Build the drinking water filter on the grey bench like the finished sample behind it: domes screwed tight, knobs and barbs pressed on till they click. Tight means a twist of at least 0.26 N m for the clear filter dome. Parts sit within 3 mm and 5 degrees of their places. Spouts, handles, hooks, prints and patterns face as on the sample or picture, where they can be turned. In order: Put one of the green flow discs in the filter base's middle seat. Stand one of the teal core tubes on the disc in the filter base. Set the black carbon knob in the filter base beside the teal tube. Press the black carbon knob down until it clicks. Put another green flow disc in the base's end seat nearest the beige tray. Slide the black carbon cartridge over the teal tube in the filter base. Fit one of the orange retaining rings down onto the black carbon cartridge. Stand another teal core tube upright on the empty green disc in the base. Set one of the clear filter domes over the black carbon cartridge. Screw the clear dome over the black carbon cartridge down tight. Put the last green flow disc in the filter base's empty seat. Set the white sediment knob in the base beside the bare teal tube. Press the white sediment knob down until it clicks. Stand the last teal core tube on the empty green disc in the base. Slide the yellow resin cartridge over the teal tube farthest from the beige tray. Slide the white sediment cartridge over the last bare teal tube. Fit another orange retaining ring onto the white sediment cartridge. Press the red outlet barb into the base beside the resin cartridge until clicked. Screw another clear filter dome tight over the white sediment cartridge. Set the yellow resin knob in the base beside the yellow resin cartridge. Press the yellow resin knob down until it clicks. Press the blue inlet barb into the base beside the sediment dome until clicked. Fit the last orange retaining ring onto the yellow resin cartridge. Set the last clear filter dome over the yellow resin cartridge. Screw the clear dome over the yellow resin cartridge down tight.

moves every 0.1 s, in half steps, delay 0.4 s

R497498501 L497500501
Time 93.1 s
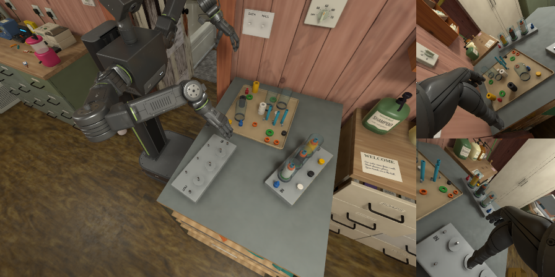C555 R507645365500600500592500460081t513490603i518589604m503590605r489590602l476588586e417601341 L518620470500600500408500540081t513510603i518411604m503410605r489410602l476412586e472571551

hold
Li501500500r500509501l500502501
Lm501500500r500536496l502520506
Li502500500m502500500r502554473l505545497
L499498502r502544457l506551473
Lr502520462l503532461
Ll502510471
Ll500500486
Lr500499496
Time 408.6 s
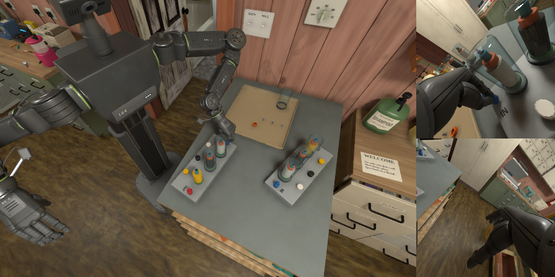C555 R402620279500600500575500434081t513490603i518589604m503590605r489590602l476588586e318605314 L517681378508600499426507567001t512469605i519461605m506451606r491464547l482465543e525609458

hold
hold
hold
hold
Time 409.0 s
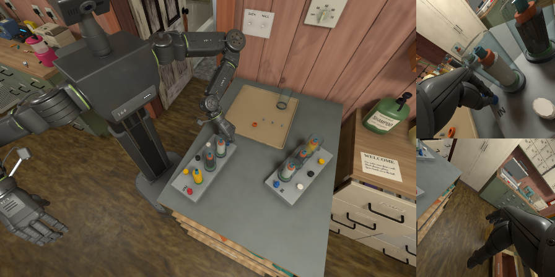C555 R402620279500600500575500434081t513490603i518589604m503590605r489590602l476588586e318605314 L517683378509600498426508567000t511468604i519460605m506451605r491464547l482465543e525610457

L501510503t502494498i500501500m500504499
L499498502t500501500i500499500m500501500
L499480502m500499500
L506462506501498503500t500502500i500499501m500499500e499476513
L528454527501494503500t500502500i500498501m500499499e488464542
L557458552501492503500t500503500i500498501m500498500
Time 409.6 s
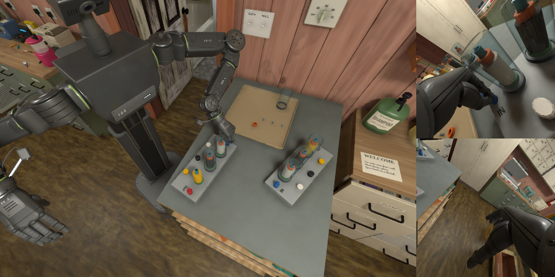C555 R402620279500600500575500434081t513490603i518589604m503590605r489590602l476588586e318605314 L517683378509600498426508567000t511468604i519463604m505449605r491464547l482465543e525610458

L585478576501488503500t501508500i499488500m500492500r500501503l500500502
L598498588500488504500t501513500i501477501m500487500l500501503
L603512592500488504500t502517500i501476500m500483500r500502506l500502505
L602516591500488504500t501512500i500482500m500488500r500500503l500501503
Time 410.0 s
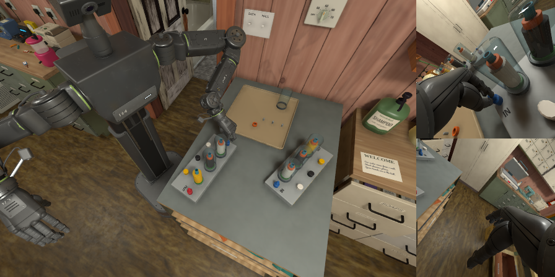C555 R402620279500600500575500434081t513490603i518589604m503590605r489590602l476588586e318605314 L519678379507600499425506566004t511470604i520459605m505448605r491464547l482465543e525608459

L600518589500488504500m500495500r500500503l500500503
L598520588501488506500m500501500r500500502
L595530586500488504500m500503500
L587538577500488504500l501500501
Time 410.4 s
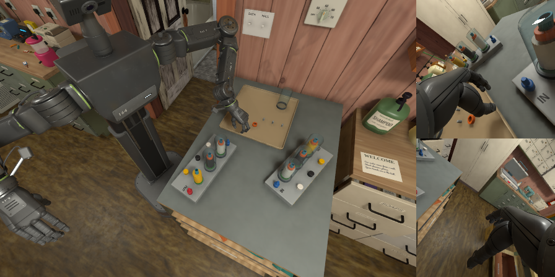C555 R402620280500600500575500434081t513490603i518589604m503590605r489590602l476588586e318605314 L534678393505600500421504561037t512485604i520438606m505432605r491466552l482467547e517604475

L563546558r500500501
L537546535501494503500
L514534516l500500501
L504518505r500501501
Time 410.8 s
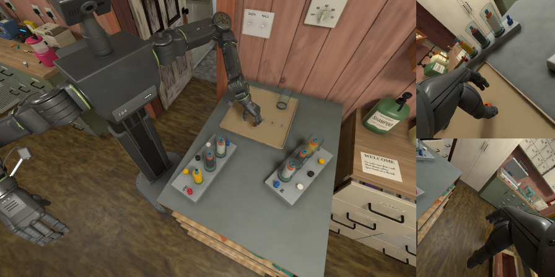C555 R402620280500600500575500434081t513490603i518589604m503590605r489590602l476588586e318605314 L550682406501600500417501556044t512489604i520433605m505432605r491466554l481467549e511603483

L499506502
hold
hold
L499510502t500497500i500503500m500503500
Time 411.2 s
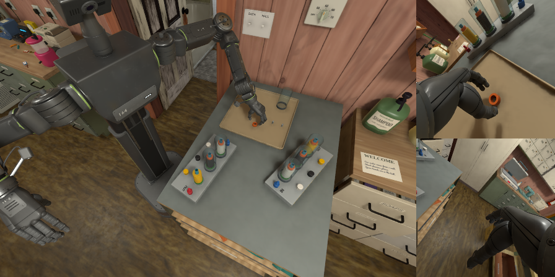C555 R402620280500600500575500434081t513490603i518589604m503590605r489590602l476588586e318605314 L557689412499600500415500553044t512489604i520433605m505432605r492466555l482467550e511604483

L499520502t500495500i500505500m500505500
L499526502i500505500m500505500
L497524501t500496500i500505500m500505500
L497516501t500496500i500506500m500505500
Lt500496500i500506500m500505500
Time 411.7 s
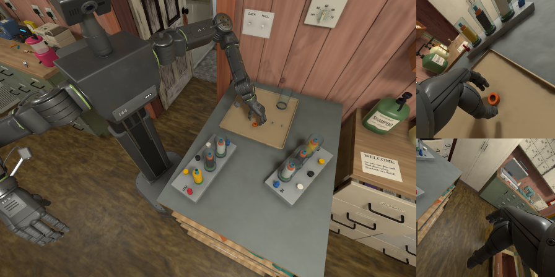C555 R402620280500600500575500434081t513490603i518589604m503590605r489590602l476588586e318605314 L557690412500600500415500553043t512489604i520433605m505433605r492466556l482467550e512604482

Lt500496500i500506500m500505500
L499500502t500496500i500506500m500505500
Lt500496500i500506500m500505500
Lt500498500i500506500m500505500
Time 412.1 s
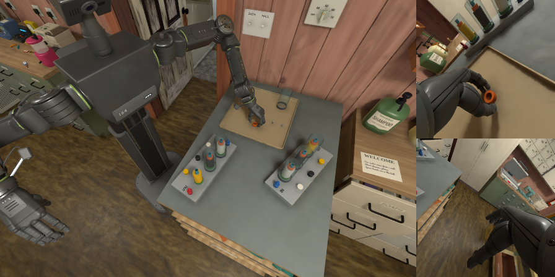C555 R402620280500600500575500434081t513490603i518589604m503590605r489590602l476588586e318605314 L557694412500600500415500553031t512483604i520440606m505440605r492466556l482467550e513605480

Lt500499500i500502500m500501500
Lt501493498i499504498m500502498r500500499
Lt501486497i499506498m500504498r500500497l500500498
Lt502483495i499508497m500506497l501500498
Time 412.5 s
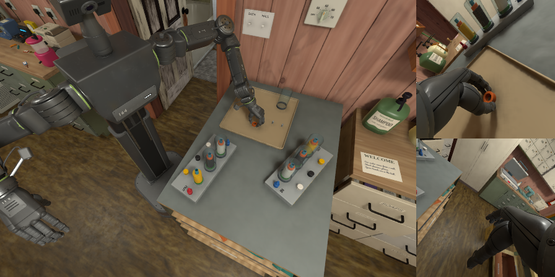C555 R402620280500600500575500434081t513490603i518589604m503590605r489590602l476588586e318605314 L557694412500600500415500553021t512480605i520446606m505445605r492466556l482467550e513605480

L499484502t502485496
L499460502t502485496i498510497m500508497r500500498l501500498
L498426499500504500500r500500498
L495394497500510500500m500507498r500500498l500500498
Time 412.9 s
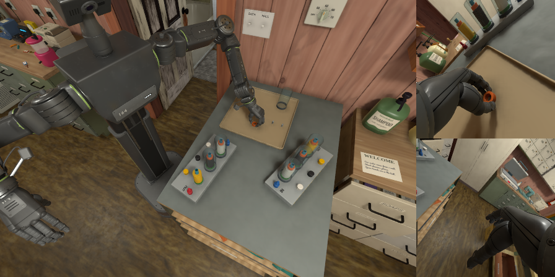C555 R402620280500600500575500434081t513490603i518589604m503590605r489590602l476588586e318605314 L557694412500600500415500553019t512479604i520447606m505446605r492466554l482467549e513605480

L485376486500520500500
L469372470498528499500r500500498l500500498
L451382449498536499500
L435398430500540500500
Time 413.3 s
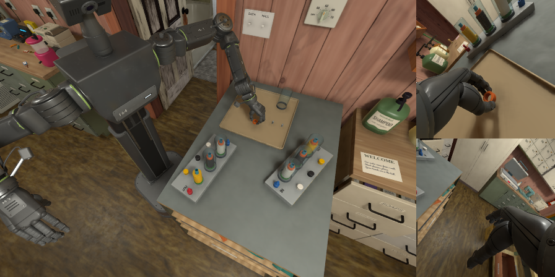C555 R402620279500600500575500434081t513490603i518589604m503590605r489590602l476588586e318605314 L557687412500600500415500553018t513478604i520448606m505447605r492467551l482467547e512604482

L425418416500542500500r500499498l500499498
L417434407500542500500
L412450402500540500500
Re498500499 L407460399499540502500e549490443
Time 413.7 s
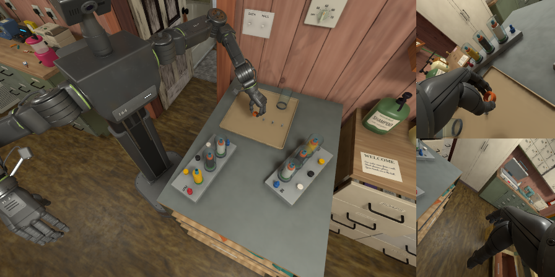C555 R402620280500600500575500434081t513490603i518589604m503590605r489590602l476588586e318605314 L552668407500600500424500566018t512478604i520448606m505447605r492467549l482467545e506601488

L404470397499540502500
L404476397499542502500r500499499l500499500
L404482397500542500500
L404486397500542500500e556484398
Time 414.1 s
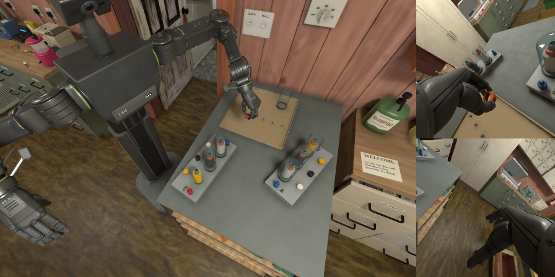C555 R402620280500600500575500434081t513490603i518589604m503590605r489590602l476588586e318605314 L539657392501600500441500581018t512478604i520448606m505447605r492466548l482466543e510600485

L404488397500540500500e554482390
L402488395499540502500r499499500e548478379
L402488395499540502500
L402486395499540502500
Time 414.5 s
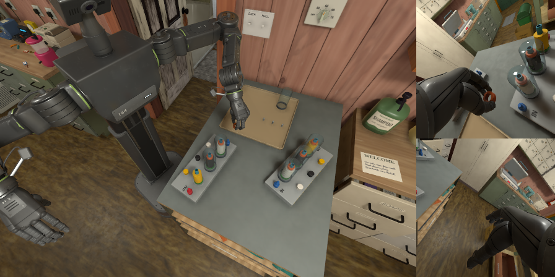C555 R402620279500600500575500434081t513490603i518589604m503590605r489590602l476588586e318605314 L524653375500600500461500592018t512478604i520448606m505447605r492465547l482465543e519599473

L404488397499540502500
L404488397497540501500
L406494398497540501500e502488363
L409502400497540501500
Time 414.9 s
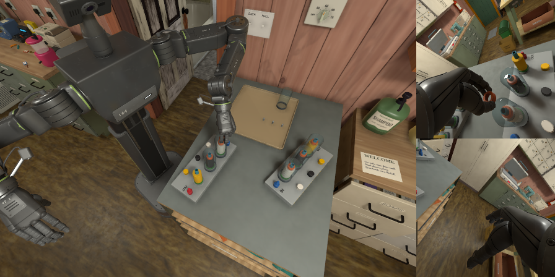C555 R402620279500600500575500434081t513490603i518589604m503590605r489590602l476588586e318605314 L509651358500600501483499599018t512478604i520448606m505447605r491464547l482465543e527595454

L424516418497534501500
L447532444499526502500
L471534471497516501500
L489524491
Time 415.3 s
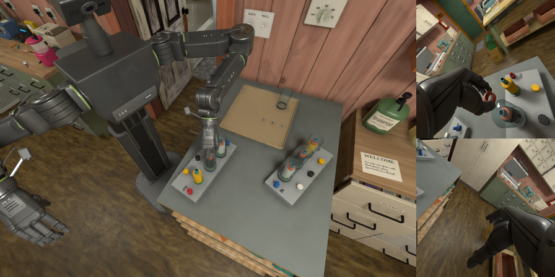C555 R402620279500600500575500434081t513490603i518589604m503590605r489590602l476588586e318605314 L493650340500600501505499600018t512478604i520448606m505447605r491464547l481465543e530594432

hold
hold
L499502502500500500500
L499500502
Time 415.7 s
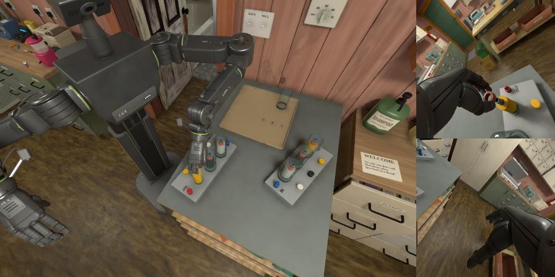C555 R402620279500600500575500434081t513490603i518589604m503590605r489590602l476588586e318606314 L485655331500600501520499598018t512478604i520448606m505447605r491464547l481465543e529595417

hold
hold
hold
hold
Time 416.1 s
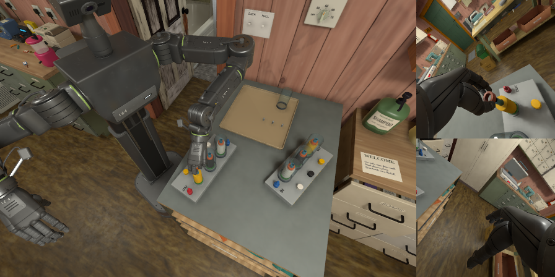C555 R402620279500600500575500434081t513490603i518589604m503590605r489590602l476588586e318606314 L485656331500600500520500598018t512478604i520448606m505447605r491464547l481465543e528596416

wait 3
L501512503
L501526503
L501528503
L501522503
L499516502
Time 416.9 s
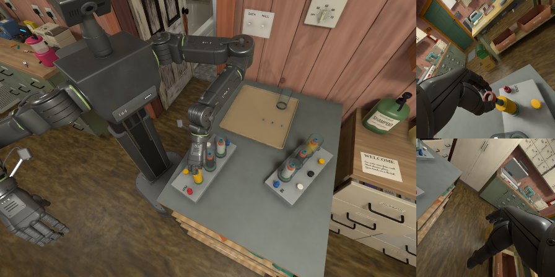C555 R402620279500600500575500434081t513490603i518589604m503590605r489590602l476588586e318606314 L485656331500600500520500598018t512478604i520448606m505447605r491464547l481465543e528596416

L499514502
hold
L500506504
hold
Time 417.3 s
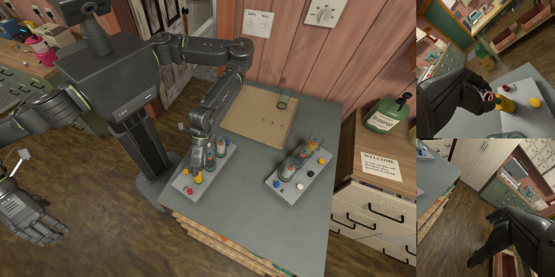C555 R402620279500600500575500434081t513490603i518589604m503590605r489590602l476588586e318606314 L485660331500600500520500598018t512478604i520448606m505447605r491464547l481465543e528599416

hold
hold
L501510503t501483495i499510496m500507497
L502516504t502482495i499511496m500508497
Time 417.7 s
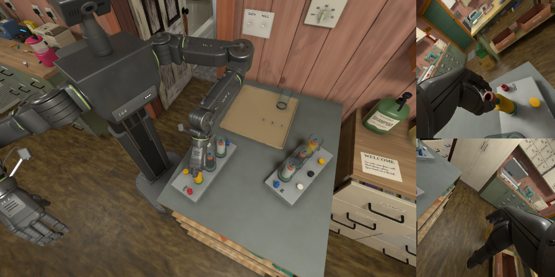C555 R402620279500600500575500434081t513490603i518589604m503590605r489590602l476588586e318606314 L485661330500600500520500598018t512478604i520448606m505447605r491464547l481465543e528600415

L502524504
L501526506
L500528504
L500526504
L501522503
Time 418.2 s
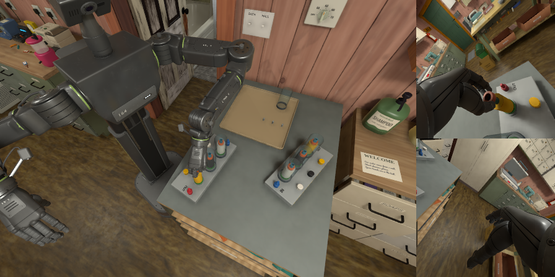C555 R402620279500600500575500434081t513490603i518589604m503590605r489590602l476588586e318606314 L485662331500600500520500598018t512478604i521448605m505447605r491464547l481465543e528600415

hold
hold
hold
hold
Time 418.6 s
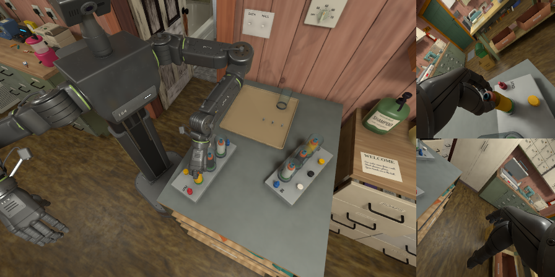C555 R402620279500600500575500434081t513490603i518589604m503590605r489590602l476588586e318605314 L485665331500600500520500598017t512478604i521449605m505447605r491464547l481465543e528603415

L501502503t502486497i498507498m500506498
L499500502t501495499i499502499m500502499
L499498502t500501500i500499500m500499500
L499496502t500501500i500499500m500499500
L499478502t500501500i500498500m500498500
L500454504500498500500t500502500i500498500m500497500e502468504
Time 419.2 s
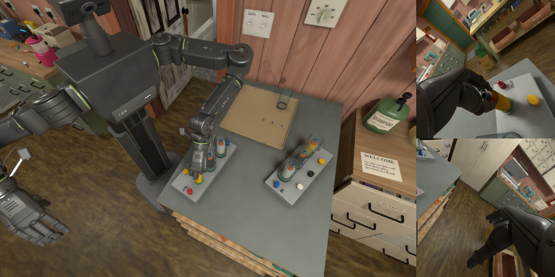C555 R402620279500600500575500434081t513490603i518589604m503590605r489590602l476588586e318606314 L485667331500600500520500598018t512478604i521449605m505447605r491464547l481465543e528604415

L507420511500494500500t500505500i500493500m500494500r500501501l500501501e504446517
L519398523500486500500t500510500i500487500m500489500r501502503e505436531
L543404548500478500500t500514500i499483500m500485500r500501505l500501502e509444566
L567424571500472500500t500516500i499482500m500483500l501501505e509456597
L586452590500468500500t500516500i499483500m500483500r500500502l501501504
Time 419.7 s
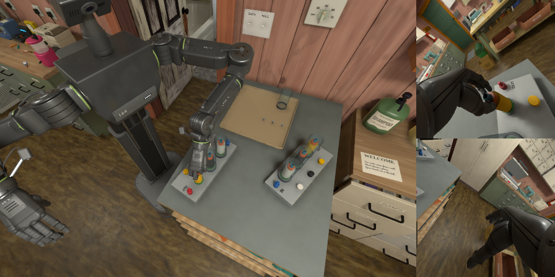C555 R402620279500600500575500434081t513490603i518589604m503590605r489590602l476588586e318606314 L485664330500600500520500598023t512481605i521446605m505444605r491464547l481465543e528602415

L596474599500466500500t500510500r500500502
L601492604500466500500l500500501
L602502605500466500500r500500502l500500501
L601506604502466501500r500500502l500500501
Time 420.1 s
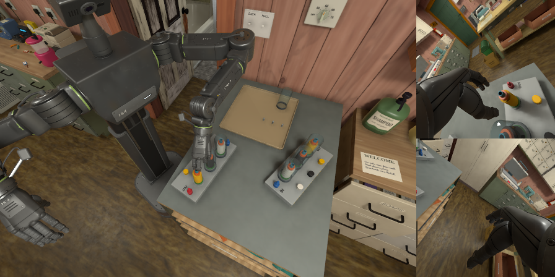C555 R402620279500600500575500434081t513490603i518589604m503590605r489590602l476588586e318605314 L490650336500600500510500599053t512495605i521428606m505429605r491466551l482466546e530593424

L601508604503466499500
L601508604503466499500l500500501
L601510604501466498500r500500501
L602510605500466500500
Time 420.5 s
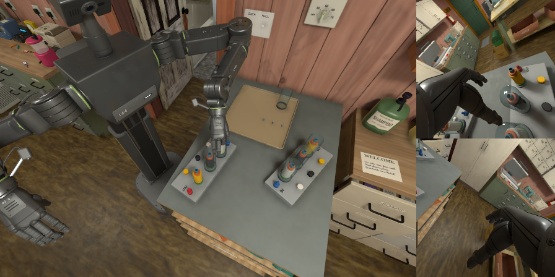C555 R402620279500600500575500434081t513490603i518589604m503590605r489590602l476588586e318605314 L506647352500600499491501600075t512505605i520417606m505417605r491466553l482467549e529593446

L601508604500466500500
L601508604501466498500
L598508605501468498500
L601510604501468498500
